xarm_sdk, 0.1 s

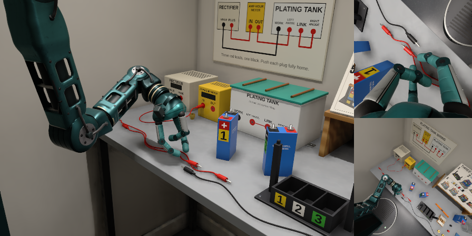R 398 -96 44, 3 -47 -88, -6 88 -47, 30, tips 0 30 107, 17 10 152, -18 10 152. Base. Camera -183 -644 437, 67 66 -35, 70 -71 0
arm.set_servo_cartesian([398.1, -96.4, 43.7, -151.8, -0.2, -175.9])
arm.set_gripper_position(172)
arm.move_thumb(0.0, 29.7, 106.9)
arm.move_index(17.2, 9.9, 152.2)
arm.move_middle(-17.5, 10.1, 152.3)
base.move(0.0, 0.0, 0.0)

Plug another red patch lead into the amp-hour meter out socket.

arm.set_servo_cartesian([399.2, -111.8, 29.3, -152.0, 0.0, -178.5])
arm.set_gripper_position(171)
arm.move_thumb(0.0, 29.6, 106.9)
arm.move_index(17.1, 10.0, 152.3)
arm.move_middle(-17.7, 10.5, 151.7)
base.move(-0.1, 0.0, 0.0)
